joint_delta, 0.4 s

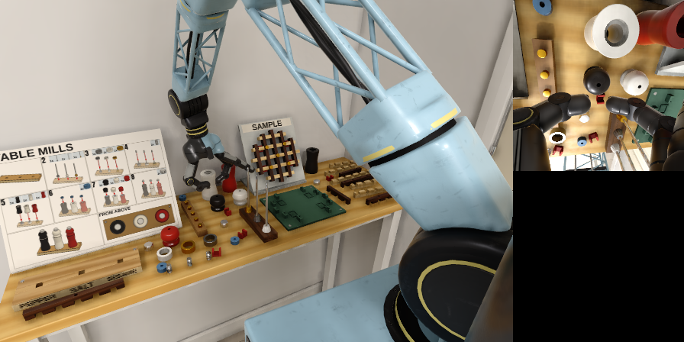R joints -27 40 -16 98 0 44 96, 743 130 93, 4 -18 -98, 13 -97 19, 19, tips 0 -22 157, 30 122 160, 0 20 160, -30 125 157. Torso joints 523. Base. Camera -73 313 547, 83 -34 -44, -38 -93 -1

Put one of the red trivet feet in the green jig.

R502496489549497477499499t500500500i500504496m500500500r500500500
